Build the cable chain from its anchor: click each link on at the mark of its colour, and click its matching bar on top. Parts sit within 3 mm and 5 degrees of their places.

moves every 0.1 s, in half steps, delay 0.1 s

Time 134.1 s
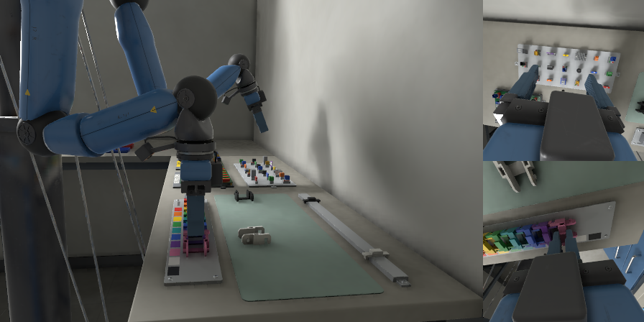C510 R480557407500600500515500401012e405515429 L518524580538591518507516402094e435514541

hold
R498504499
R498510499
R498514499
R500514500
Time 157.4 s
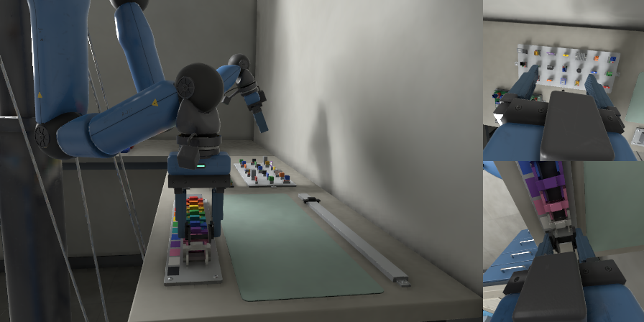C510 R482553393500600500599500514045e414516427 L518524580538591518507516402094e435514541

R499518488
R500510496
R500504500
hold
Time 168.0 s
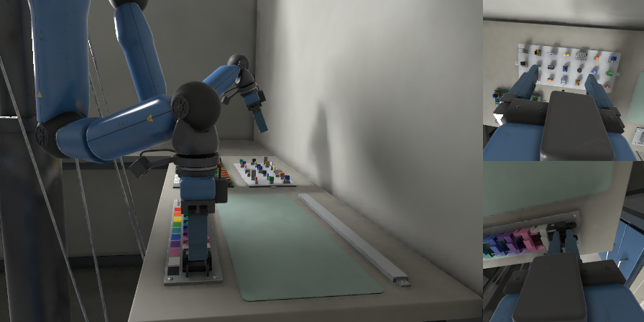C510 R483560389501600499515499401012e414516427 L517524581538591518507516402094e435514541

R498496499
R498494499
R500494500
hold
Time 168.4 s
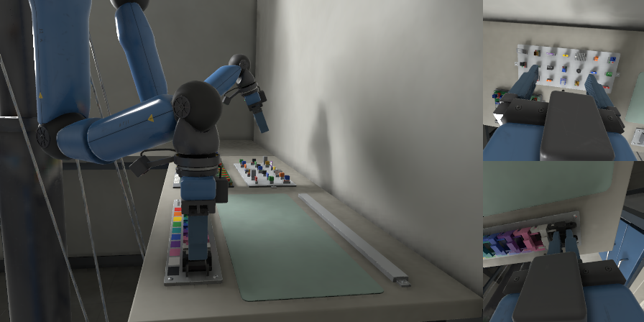C510 R483559389500600500515500401012e414516427 L518524580538591518507517402094e435514541

hold
hold
hold
R501498498502500501510
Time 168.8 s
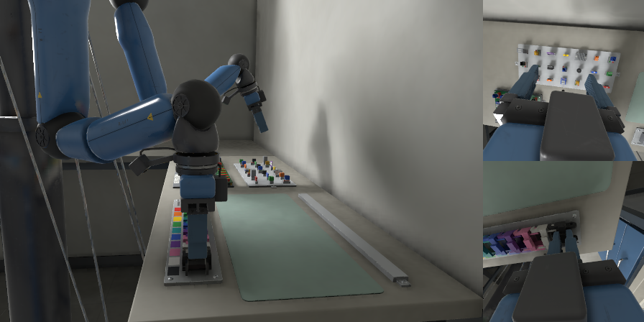C510 R483559389500600500515500401012e414516427 L518523580538591518507516402094e435514541

hold
hold
hold
R500500500500500500500
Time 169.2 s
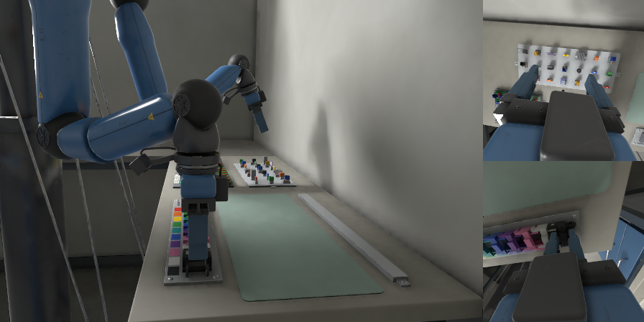C510 R483559388500600500515500401022e415516427 L518523580538591518507516402094e435514541

hold
R499494502
R499480502
R510466487495500496540
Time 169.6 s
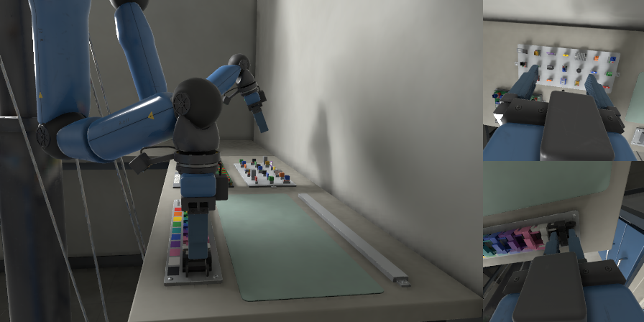C510 R483558389500600500515500401022e415516427 L518524580538591518507516402094e435514541

R534454463490500484540
R552452444486500478540
R563458434485500480540
R563464434488500483540
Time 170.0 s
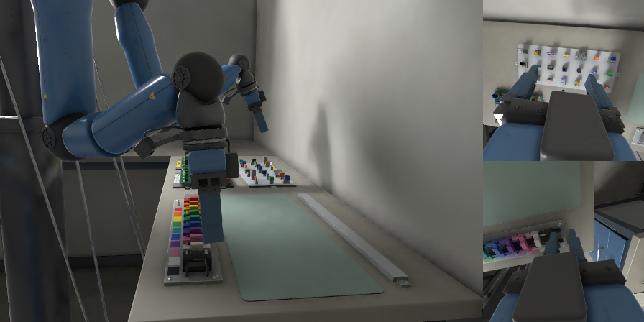C510 R493547378514599491514489402037e422517423 L518523580538591518507516402094e435514541

R555470442490500484540
R544474452491500487540
R534480463493500490528
R526484472494500493500
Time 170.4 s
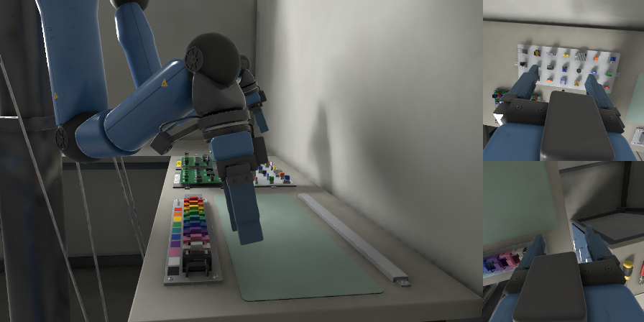C510 R503542367522596485513481403088e428516419 L518524580538591518507516402094e435514541

R515490482496500494500
R509496491
hold
R500498500
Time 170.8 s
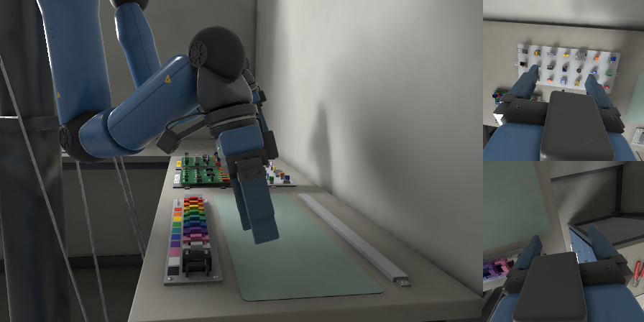C510 R506540364525595483512479403094e431516416 L518524580538591518507516402094e435514541

hold
hold
R500500500
hold
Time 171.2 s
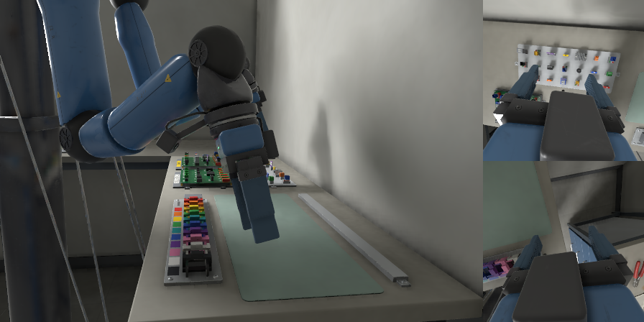C510 R506540364525595483512479403094e431516416 L518524580538591518507516402094e435514541

hold
hold
hold
hold
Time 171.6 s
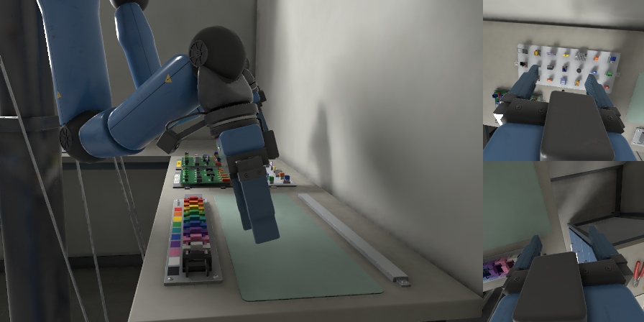C510 R506540364525595483512479403094e431516416 L518524580538591518507516402094e435514541

done
